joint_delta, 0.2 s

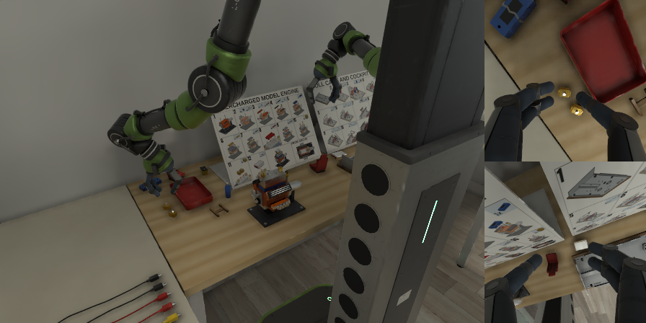R joints 18 -3 104 41 -102 94, 444 -266 1011, 0 0 -100, -24 -97 0, 65, tips 0 -42 145, 12 40 146, -12 40 146. L joints 35 14 55 20 -104 17, 422 394 844, 12 -8 -99, -55 -84 0, 31, tips 0 24 145, 12 -24 147, -12 -23 146. Torso joints 837. Base. Camera -436 583 1421, 76 -42 -50, -50 -87 -3

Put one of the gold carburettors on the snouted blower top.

R501495508500499500501t500500500i500500500m500500500 L503495509500496498499t500500500i500500500m500500501 B491503494
